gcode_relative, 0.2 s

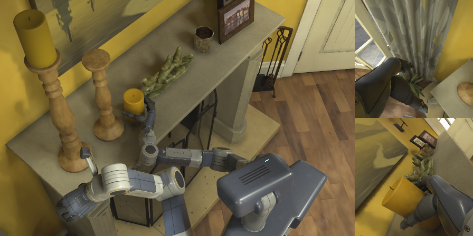R 692 -238 78, 99 -14 -5, -14 -99 0, 96, tips 15 -9 124, 21 102 125, 4 103 126, -12 103 122, -28 100 105. L 486 242 314, 40 -27 -88, -31 -94 15, 96, tips 15 12 123, 21 -106 124, 4 -106 125, -13 -107 122, -28 -104 102. Camera -34 495 1466, 33 -47 -82, -79 -61 3

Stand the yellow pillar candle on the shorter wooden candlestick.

T1 G91 G1 X0.0 Y0.0 Z0.0 A0.0 B0.0 C0.0 S86.3
T1 M100 (thumb) 0.1 5.6 -0.2
T1 M100 (index) 0.0 -6.5 -0.8
T1 M100 (middle) 0.1 -4.1 0.0
T1 M100 (ring) 0.1 -5.0 0.0
T1 M100 (little) 0.5 -6.9 2.7
